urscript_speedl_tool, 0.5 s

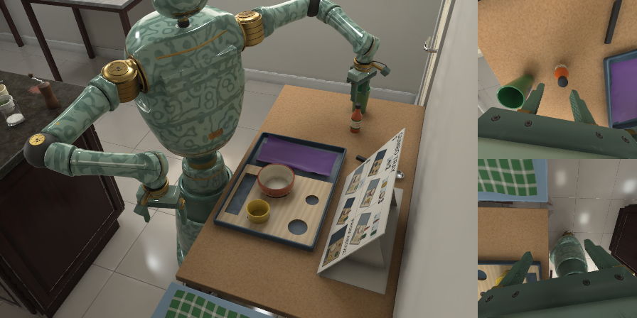R -284 943 782, 0 100 -1, -99 0 14, 100. L 383 949 1344, 0 100 1, -78 0 -62, 50. Base. Camera 1111, -5 68 73, 100 8 0

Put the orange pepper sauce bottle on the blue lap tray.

speedl(in_tool([0.000, 0.000, 0.000, 0.00, 0.00, 0.00]), a=5) # right
rq_move(22) # right
speedl(in_tool([0.024, 0.018, 0.083, 0.00, 0.00, 0.00]), a=5) # left
rq_move(139) # left
set_base([0.000, 0.000, 0.000])
